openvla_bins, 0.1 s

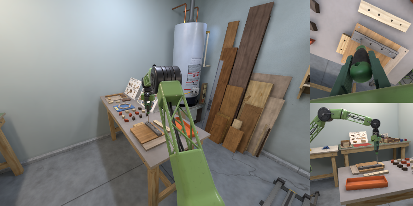R -60 54 1101, 0 92 38, 96 11 -26, 32. Base. Camera 670, 0 -92 -38

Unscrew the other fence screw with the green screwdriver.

128 128 128 128 99 116 57 128 128 128
